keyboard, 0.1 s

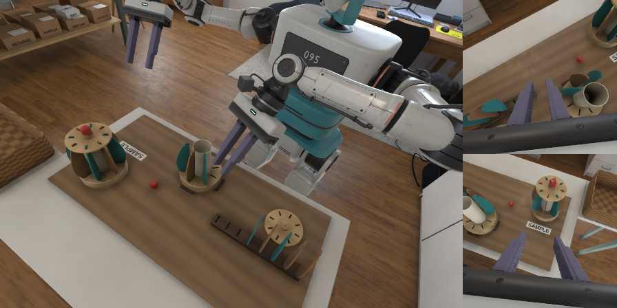R -237 374 675, -19 81 -55, -95 0 33, 56. L 28 441 353, -46 83 -32, -57 0 82, 24. Base. Camera 656, 9 75 66, 99 -11 0

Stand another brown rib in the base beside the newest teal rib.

L> d20 f3 s19 q4
